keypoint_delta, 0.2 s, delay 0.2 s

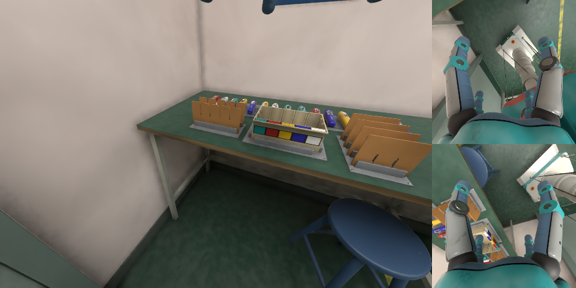R 389 32 141, 0 100 0, -100 0 0, 126, tips 0 -73 123, 72 0 123, 0 72 123, -72 0 123. L 66 -39 183, 0 100 0, 100 0 0, 126, tips 0 73 123, 73 0 123, 0 -73 123, -73 0 123. Base. Head 0 34. Camera 294, 0 56 83, 100 0 0

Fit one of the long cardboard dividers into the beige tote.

R500501503 L500501502 B507505429
